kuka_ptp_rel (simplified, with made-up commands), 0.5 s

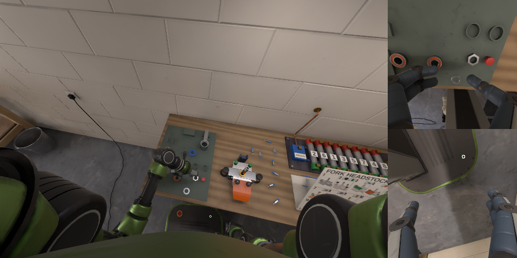R joints 21 -15 32 -3 -51 -1, 32 -206 538, 8 -3 -100, 95 -29 9, 126, tips 0 -75 146, 12 74 147, -12 74 147. L joints -16 -19 119 41 -92 103, 316 75 912, 0 -3 -100, -12 -99 3, 48, tips 0 33 130, 12 -32 131, -12 -32 131. Torso joints 735. Base. Camera 100 6 1727, 53 4 -84, 8 -100 0

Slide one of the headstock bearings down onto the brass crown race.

L: PTP_REL {A1 4.80, A2 -0.67, A3 -5.69, A4 -0.60, A5 1.45, A6 -7.62}
